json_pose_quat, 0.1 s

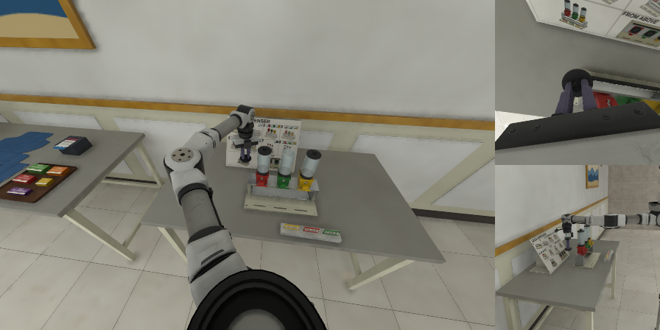R 879 95 184, -1 0 -100, 39 -92 0, 16. Base. Head 7 44. Camera 252 10 722, 72 9 -69, 12 -99 0
{"arm": {"position": [0.879, 0.095, 0.184], "rotation": [0.001, -0.980, -0.201, 0.003], "gripper": 0.016}, "base": [0.000, 0.000, 0.000], "head": [0.120, 0.760]}

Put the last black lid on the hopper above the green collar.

{"arm": {"position": [0.887, 0.066, 0.229], "rotation": [0.001, -0.986, -0.167, 0.003], "gripper": 0.009}}
